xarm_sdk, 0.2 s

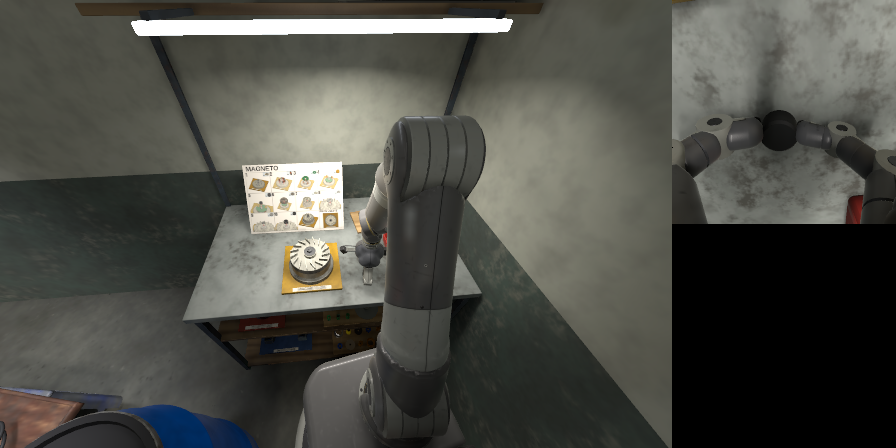R 459 -97 7, 0 0 -100, 95 -32 0, 24, tips 0 -29 157, 30 126 155, 0 19 160, -30 126 155. Camera 19 136 752, 69 -18 -70, -25 -97 0
arm.set_servo_cartesian([459.0, -96.8, 6.8, 179.9, 0.0, 71.1])
arm.set_gripper_position(134)
arm.move_thumb(0.0, -28.6, 157.2)
arm.move_index(30.3, 126.3, 155.3)
arm.move_middle(0.0, 18.7, 159.7)
arm.move_ring(-30.3, 126.3, 155.3)

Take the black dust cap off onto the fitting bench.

arm.set_servo_cartesian([459.0, -96.8, 5.8, 180.1, 0.0, 71.1])
arm.set_gripper_position(147)
arm.move_thumb(0.0, -31.2, 157.2)
arm.move_index(30.3, 126.6, 155.1)
arm.move_middle(0.0, 20.3, 159.7)
arm.move_ring(-30.3, 126.6, 155.1)
